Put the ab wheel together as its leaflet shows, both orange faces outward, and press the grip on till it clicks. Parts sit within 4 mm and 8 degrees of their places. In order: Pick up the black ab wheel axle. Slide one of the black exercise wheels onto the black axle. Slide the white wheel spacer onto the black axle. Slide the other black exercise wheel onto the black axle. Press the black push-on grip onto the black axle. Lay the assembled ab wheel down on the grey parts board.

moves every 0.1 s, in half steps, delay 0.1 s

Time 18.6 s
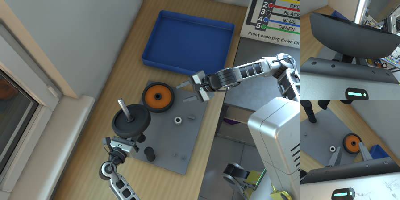C565 R510765375429570503461456581052e612753398 L463771348543518588588471463032e489772248

R495600466449520494500 L485548539534488523500
R497592469453518495500 L487548536530490522500
R496576477463514497500 L490544528523492517500
R497556486475510497500 L496542518515496512500
R499538491488504498500 L497538507506498507500
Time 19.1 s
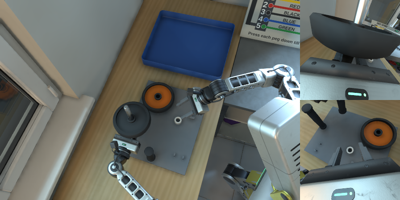C565 R508790368431571485475497597052e615765393 L459784358532500595595498468032e495777259

R501526496 L499536504
R500516500 L500528500
R500510500 L502518501
L500510500
R500502500
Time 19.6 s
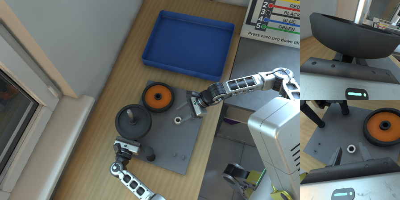C565 R508795367432571483476500597052e615766393 L459793358532500595595500468032e496776262

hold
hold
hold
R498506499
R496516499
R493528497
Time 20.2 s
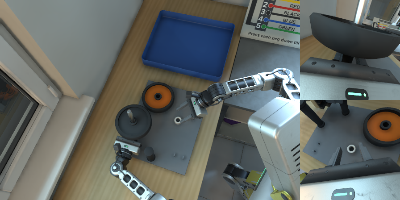C565 R508797367432571483476500597052e615767392 L459793358532500595595500468032e496776262

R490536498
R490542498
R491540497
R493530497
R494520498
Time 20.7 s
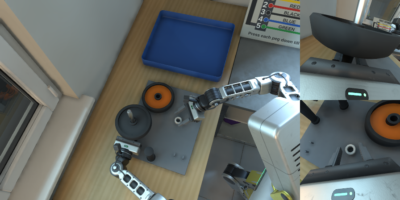C565 R505807366432571483476500597052e613771390 L459793358532500595595500468032e496776262

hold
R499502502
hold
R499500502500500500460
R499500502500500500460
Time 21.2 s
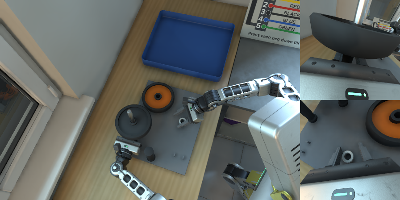C565 R505808366432571483476500597052e613772389 L459793358532500595595500468032e496776262

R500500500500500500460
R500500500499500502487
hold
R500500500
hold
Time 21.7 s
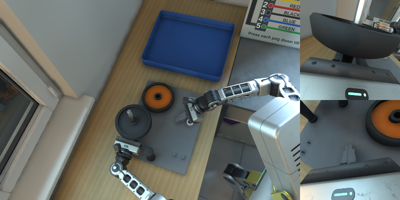C565 R505808366431570483476500597000e613772389 L459793358532500595595500468032e496776262

hold
R503492499501494498540
R509482499501484498540
R515466499500470500540
R522456499500456500518
R528454500500448500500
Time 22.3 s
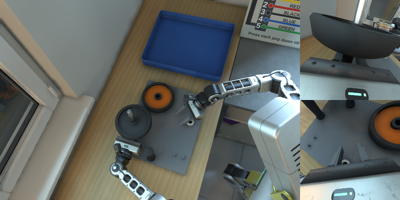C565 R508802366437571469455500589052e614767392 L459793358532500595595500468032e496776262

R530462498500446500500
R534478500500446500500
R536490501500444500500
R535494502497446501500
R533496504498452499500
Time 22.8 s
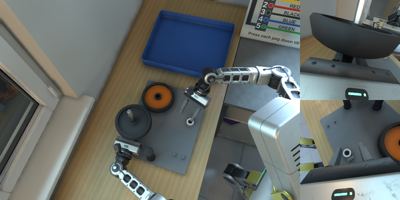C565 R517796366460570441417500556052e611763394 L459793358532500595595500468032e496776262

R523498502500466500500
R515500501500478500500
hold
R502500501502496501500
hold
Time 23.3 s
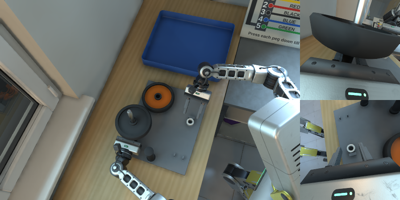C565 R521795367472570435408500539052e608763394 L459793358532500595595500468032e496776262

hold
R499508497
R498518493
R497530490
R496538488
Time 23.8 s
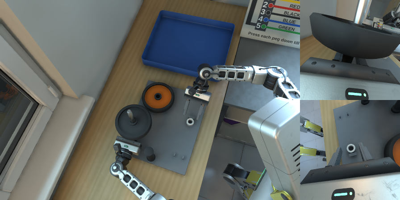C565 R521799365472571435408499539052e608764393 L459793358532500595595500468032e496776262

R496542488
R496538488
R497528490
R498520493
R499510497
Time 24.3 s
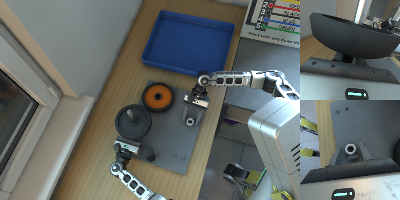C565 R520808362472571435408499539052e607768391 L459793358532500595595500468032e496776262

hold
hold
R500500500500500500460
R500500500500500500460
R500502500500500500460
R500502500498500499490
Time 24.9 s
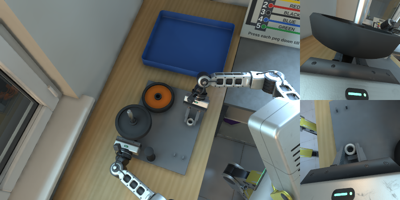C565 R520808362472571435408499539033e607768391 L459793358532500595595500468032e496776262

R500502500498500499490
R500502500501500498490
hold
hold
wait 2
R500490500
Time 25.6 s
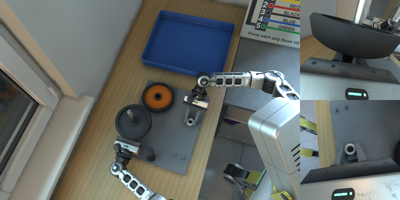C565 R520808362472571435408500539033e607768391 L459793358532500595595500468032e496776262

R498478499500502500500
R489454500500506500500
R477434500500510500500 L500502500
R458422499500520500500
R441418499500528500500
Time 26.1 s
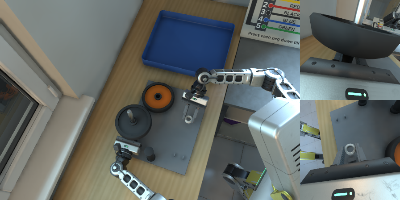C565 R515795362467571438412500547033e605764393 L459793358532500595595500468032e496776262

R430416500499534502500
R425416500499536502500
R423418499500536500500
R422420497500536500500
R422424492500534500500
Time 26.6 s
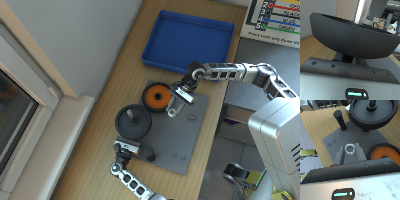C565 R494772362448571452432500573033e591755393 L459793358532500595595500468032e496776262

R421426490500532500500
R418428486502532501500
R416430484502532501500
R416430484500530500500
R418432485499530502500
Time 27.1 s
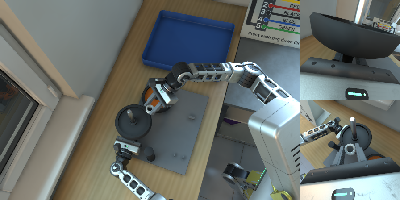C565 R470750357436571471459500591033e572741386 L459793358532500595595500468032e496776262

R424436487501530503500
R434448488502526501500
R452476491500518500500
R472502496500510500500
R487514500
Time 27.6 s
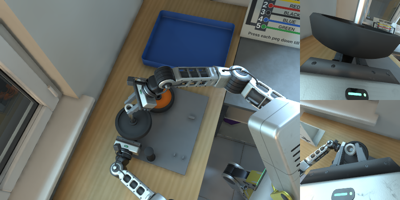C565 R457742354432571483475500597033e559731375 L459793358532500595595500468032e496776262

R497514501500502500500
hold
R500504500
hold
hold
hold
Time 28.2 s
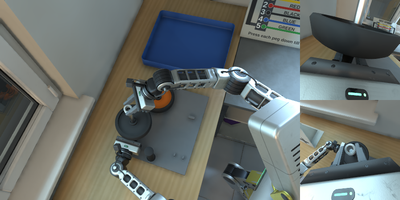C565 R456744354432571483476500597033e560732375 L459793358532500595595500468032e496776262

R499502502
R501506503499500502500
R501512503
R501518503
R500528500
R500538500
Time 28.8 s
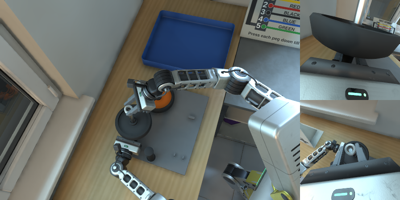C565 R456747355431571483476500597033e561735376 L459793358532500595595500468032e496776262

R500552500
R499564502
R499568502
R499570502
R500566500
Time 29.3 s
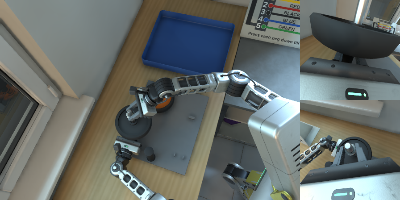C565 R456762355431570483476500597033e563744377 L459793358532500595595500468032e496776262

R500556500
R500538500
R500522500 L500502500500500500500
hold
hold
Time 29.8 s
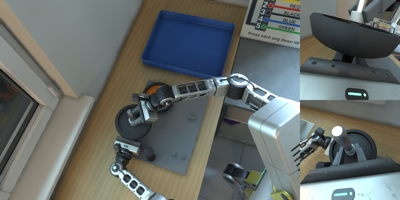C565 R456773355431570483476500597033e564748377 L459793358532499595595500468032e496776262

hold
hold
R499502502500500500525
hold
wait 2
R504496500
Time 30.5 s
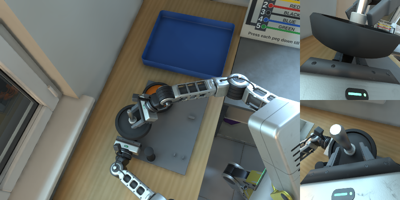C565 R456774355431570483476500597058e564749377 L459793358532499595595500468032e496776262

R512488502
R525476507
R540464513500502500500
R550466525500508500500
R552482543500518500500
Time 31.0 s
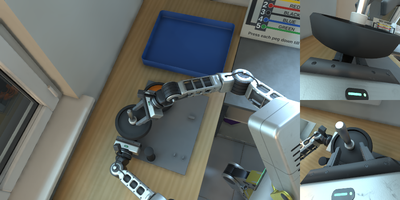C565 R465767358430570485479500598058e571747384 L459793358532499595595500468032e496776262

R550504561498528499500
R546526577499536497500
R543540586501540498500
R539550585500536500500
R538554582500532500500
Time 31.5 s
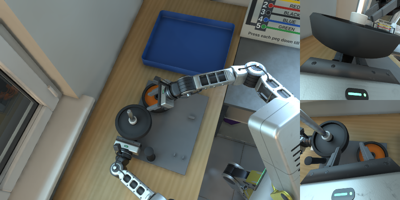C565 R477774379429570508511500599058e585750391 L459793358532499595595500468032e496776262

R537558580501528498500
R532558569501524498500
R525556554500518500500
R515544533500512500500
R507530515
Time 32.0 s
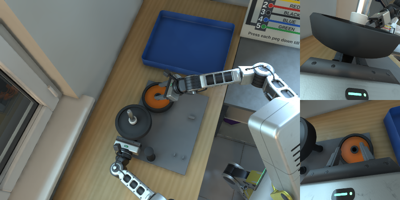C565 R485788396433571522531500595058e593756393 L459793358532499595595500468032e496776262

R500516504
R500508500
hold
hold
hold
R497508501
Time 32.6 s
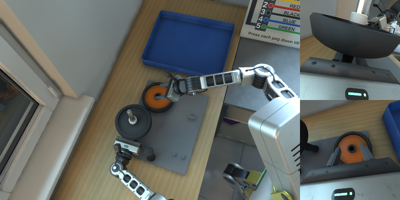C565 R485791396433571522531500595058e593757393 L459793358532499595595500468032e496776262

R495516502e496502499
R492528504e494504498
R490538503
R489542502
R489540502
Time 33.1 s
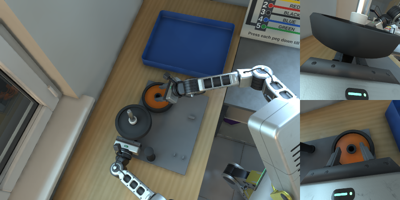C565 R483799397433571522531500595058e591760391 L459793358532499595595500468032e496776262

R490530503
R495520502
R497510501
R500504500
hold
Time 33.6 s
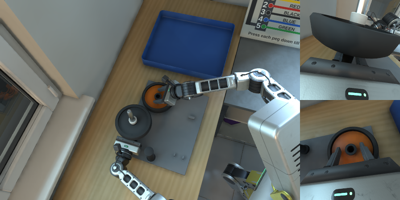C565 R482804397433571522531500595058e590762390 L459793358532499595595500468032e496776262

R500500500500500500460
R500500500500500500460
R500502500500500500460
R498502499500500500465
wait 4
R498490499
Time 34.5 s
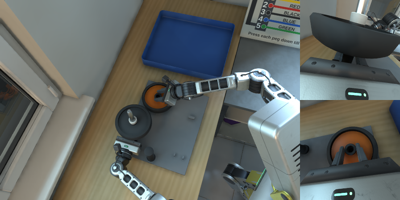C565 R482804397433571523531499595036e590762390 L459793358532499595595500468032e496776262

R498476499
R496448499
R498424495500498500500 L500504500
R493404489499494502500
R491396484499492502500
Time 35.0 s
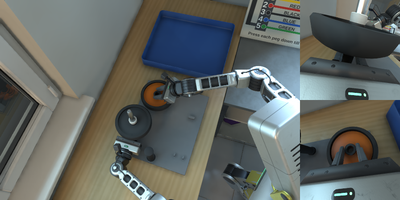C565 R481791396433571521530500595036e589756392 L459793358532499595595500468032e496776262

R488394481500492500500
R486392480500492500500
R488392481500492500500
R486392480499492502500e477446498
R483398472499492502500e470442493
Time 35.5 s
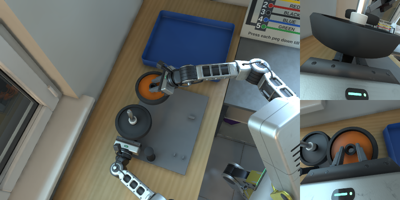C565 R478761391431571516523500597036e583742392 L459793358532499595595500468032e496776262

R476408461500492500500e465452485
R465430444500492500500
R454448428499492502500
R448460417501492503500
R445464413502492501500
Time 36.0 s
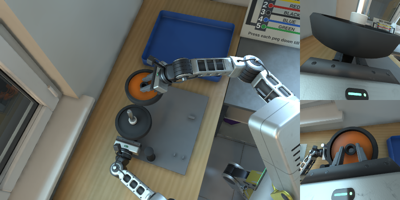C565 R469741375430570510515501599036e570732385 L459793358532499595595500468032e496775263

R448470417500492500500
R454478423499492502500
R467494445499494502500
R480510469499496502500
R492516488
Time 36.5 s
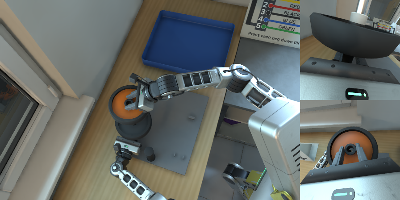C565 R457736356429570506508501600036e559727374 L459793358532499595595500468032e496775263

R499514497
R499508502
hold
hold
hold
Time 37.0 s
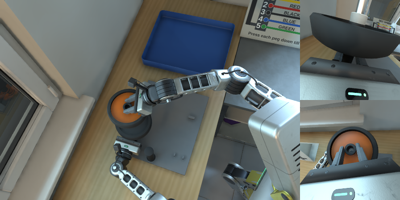C565 R457739355429570505508501600036e559729374 L459793358532499595595500468032e496775263

R502502501
R502506501501498498500
R502510501
R501516498
R500522500
R499530502
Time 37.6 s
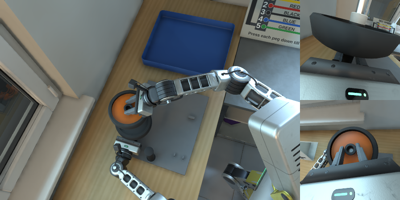C565 R457743355429570505507500600036e559731375 L459793358532499595595500468032e496775263

R500542500
R502554501
R502560501
R499562502
R500556500
